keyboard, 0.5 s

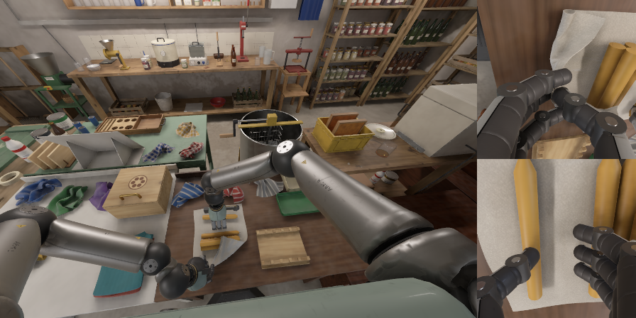R -90 770 317, 1 100 -1, 12 -1 -99, 35, tips 0 -27 145, 23 25 147, 0 26 147, -23 25 147. L -125 749 115, 18 95 25, -16 -22 96, 0, tips 0 5 145, 23 5 144, 0 -10 150, -23 5 144. Base. Camera 817, 0 73 69, 100 0 0

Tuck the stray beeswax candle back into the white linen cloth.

R> a3 r4 w13 e2
